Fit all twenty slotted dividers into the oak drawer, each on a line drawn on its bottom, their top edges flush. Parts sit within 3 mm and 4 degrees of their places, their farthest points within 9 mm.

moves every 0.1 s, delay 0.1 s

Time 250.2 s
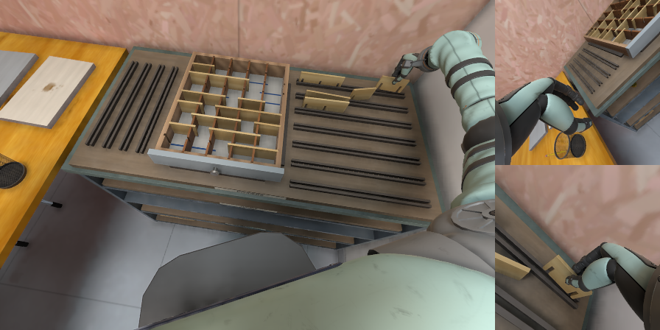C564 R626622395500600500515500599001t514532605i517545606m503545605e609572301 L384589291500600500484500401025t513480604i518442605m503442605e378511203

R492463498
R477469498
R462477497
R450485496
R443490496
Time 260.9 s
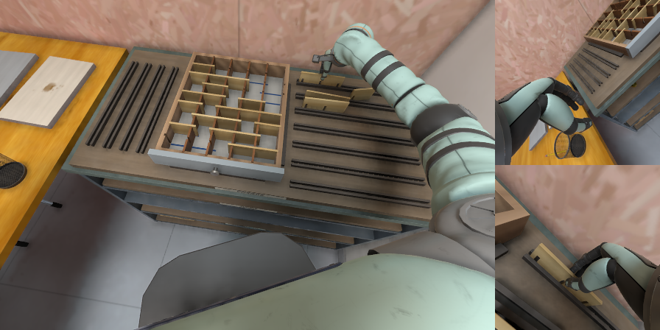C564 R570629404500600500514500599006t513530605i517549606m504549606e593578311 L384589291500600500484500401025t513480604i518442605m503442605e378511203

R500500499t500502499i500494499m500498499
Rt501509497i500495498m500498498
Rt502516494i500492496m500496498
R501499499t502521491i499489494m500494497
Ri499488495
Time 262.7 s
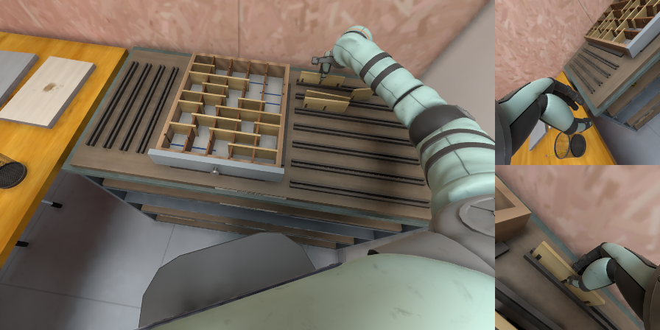C564 R569630404500600500514500599001t513533604i518546605m503547605e593578311 L384589291500600500484500401025t513480604i518442605m503442605e378511203

R500487499500497500500
R500476499500497500500e507488502
R500467499500498500500
R499462499
R495462499
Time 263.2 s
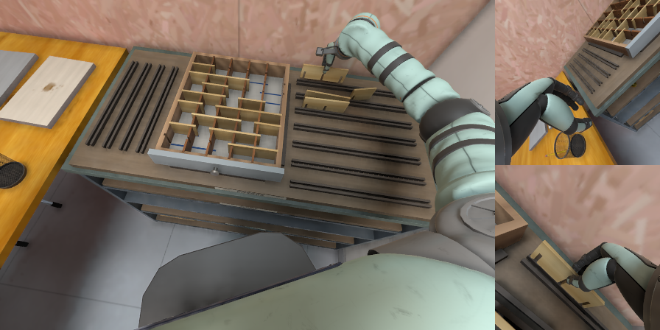C564 R569621403500600500511500599001t513533604i518547605m503547605e596574311 L384589291500600500484500401025t513480604i518442605m503442605e378511203

R481468499
R467476499501500500500
R454484500
R446490500501500500500
R443495500501500500500
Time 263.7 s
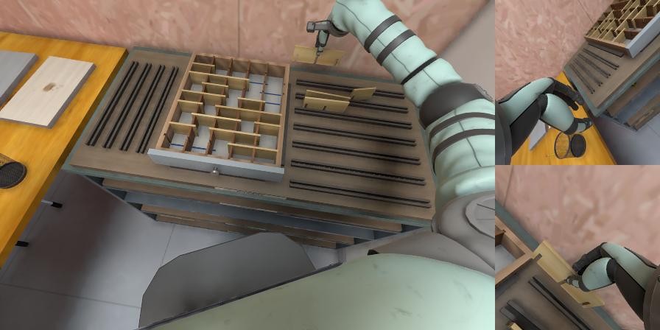C564 R552606404500600501510499599001t513533604i518547605m503547605e588570317 L384589291500600500484500401025t513480604i518442605m503442605e378511203

R443498499502500500500
R443501499
R444502499
R447503499502499500500
R452505499
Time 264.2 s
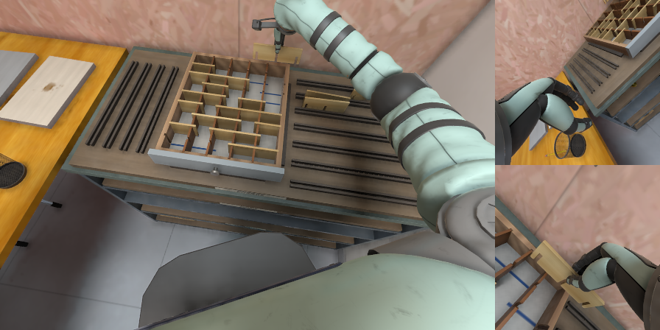C564 R524606404501600503511497599001t513533604i518547605m503547605e570572322 L384589291500600500484500401025t513480604i518442605m503442605e379511203

R462507499
R473508499
R485508499501500501500
R495507499
R500504499
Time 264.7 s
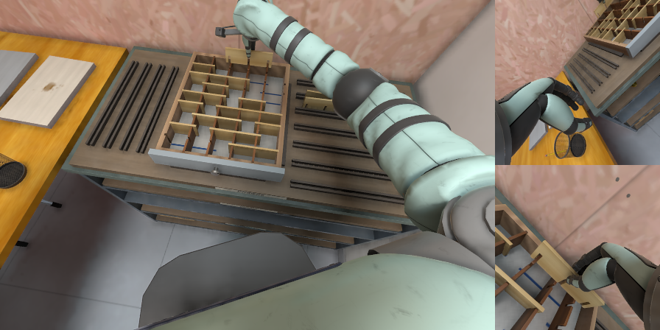C564 R505611404500600505510495599001t513533604i518547605m503547605e554572323 L384589290501600500484500401025t513480604i518442605m503442605e379511203

hold
hold
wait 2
R502498499
R503498499
hold
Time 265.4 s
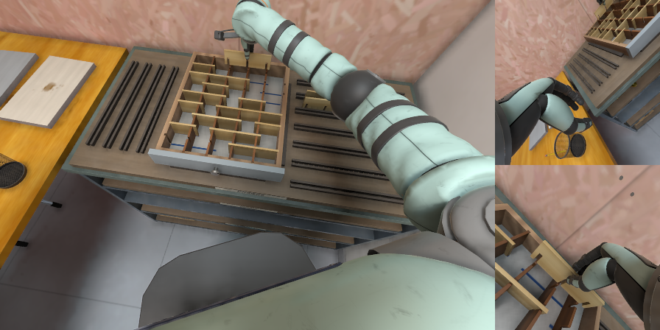C564 R505612404500600505510495599001t513533604i518547605m503547605e554572323 L384589291501600500484500401025t513480604i518442605m503442605e379511203

hold
R501499499
hold
R501500499e499497501
R502504498501501500500e500499500
R502505497502501500500
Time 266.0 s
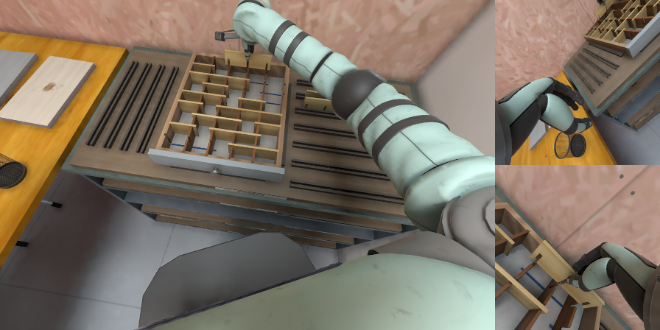C564 R505613404500600505510495599001t513533604i518547605m503547605e555572323 L384589291501600500484500401025t513480604i518442605m503442605e379511203

R502504497
R502503499
R501503499
R501502499
R501502499
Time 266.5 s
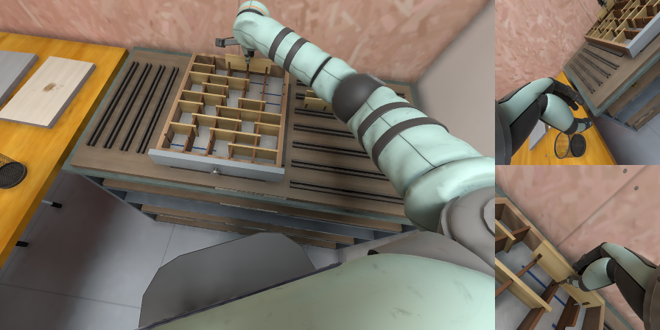C564 R505616404501600507511493599001t513533604i518547605m503547605e555573323 L384589291501600500484500401025t513480604i518442605m503442605e379511203

R501501499
hold
hold
R502501499
R503504499
R502508498
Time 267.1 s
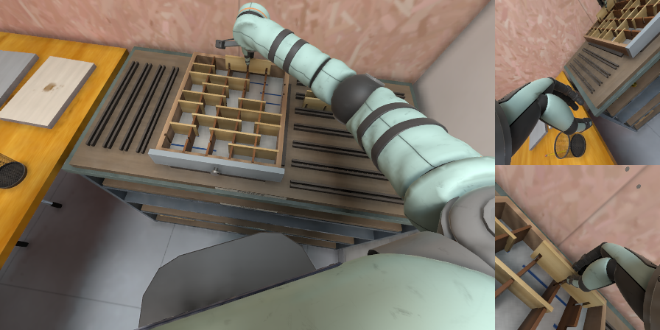C564 R505617404500600507511493599001t513533604i518547605m503547605e555574323 L384589291501600500484500401025t513480604i518442605m503442605e379511203

R502510499
R501509499
R501508499501499500500
R501504499501498500500
R501501499500498500500
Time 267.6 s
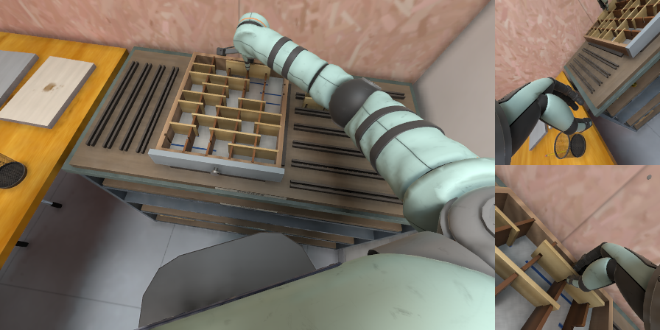C564 R506622404501600507510492599001t513534604i518547606m503547605e555576322 L384589291501600500484500401025t513480604i518442605m503442605e379511203

R501500499500502501500
R501500499500505501500
R501500499500503500500
R501499499500499500500
R501499499500498500500
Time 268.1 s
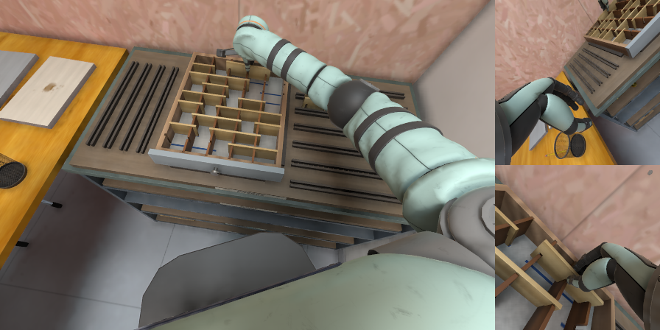C564 R506623404500600507512493599001t513534604i518547605m503547605e554576322 L384589291501600500484500401025t513480604i518442605m503442605e379511203

hold
hold
R500498499500500498500
R500497499500499496500
R501497499
